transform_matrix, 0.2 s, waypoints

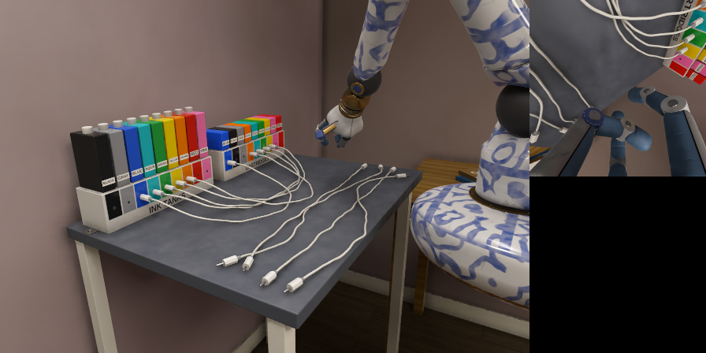R 498 -137 101, 50 -46 -73, 53 -50 68, 33, tips 0 28 103, 20 12 147, -20 12 147. Base. Camera 36 803 352, 57 -76 -31, -81 -59 -4
matrix: 0.685 0.531 0.499 0.498 0.729 -0.503 -0.464 -0.137 0.005 0.682 -0.732 0.101; gripper: 0.033; thumb: 0.000 0.028 0.103; index: 0.020 0.012 0.147; middle: -0.020 0.012 0.147
base: 0.000 0.000 0.000

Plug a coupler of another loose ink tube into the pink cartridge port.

matrix: 0.830 0.396 0.393 0.450 0.558 -0.583 -0.591 -0.221 -0.005 0.710 -0.705 0.096; gripper: 0.034; thumb: 0.000 0.028 0.102; index: 0.020 0.013 0.147
